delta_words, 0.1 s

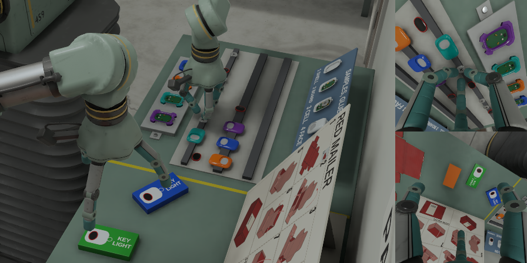R -119 726 687, 0 100 0, 36 0 93, 142, tips 0 -82 147, 71 41 147, -71 41 147. L 31 914 1106, 0 100 0, -95 0 30, 13, tips 0 15 146, 13 -7 146, -13 -7 146. Camera 946, 1 66 75, 100 -2 0

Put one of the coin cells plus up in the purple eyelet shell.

R right 0 tipaway 0 L down 10 near 1 tipaway 0 open 1t500500500i500500500m500500500
